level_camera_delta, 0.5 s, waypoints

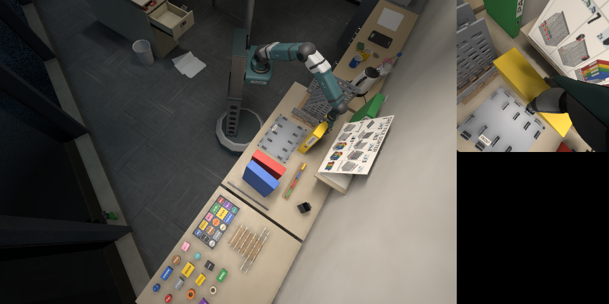R 631 1212 684, -50 80 34, 66 60 -45, 65, tips 18 53 120, 25 133 109, 5 133 118. Base. Camera 2286, 3 93 36, 100 -3 0

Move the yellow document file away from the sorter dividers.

R485382524500504500485t501518491i499495504m500498501
